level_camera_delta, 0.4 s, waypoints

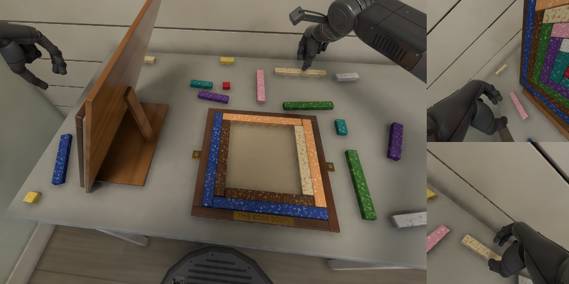R 270 393 543, 0 100 0, 10 0 100, 35, tips 15 22 124, 24 72 125, 6 72 125, -10 40 66, -22 39 59. L -360 286 360, 0 100 1, -28 1 -96, 34, tips 15 -22 125, 24 -72 126, 6 -72 126, -10 -40 66, -21 -38 59. Base. Head 6 47. Camera 1241, -1 84 54, 100 2 0

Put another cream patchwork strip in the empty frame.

R500527500500500500501t500501500i500500500m500500500r500500500l500500500 L500500500500500500500t500500500i500500500r500499499l501500499 B500500500
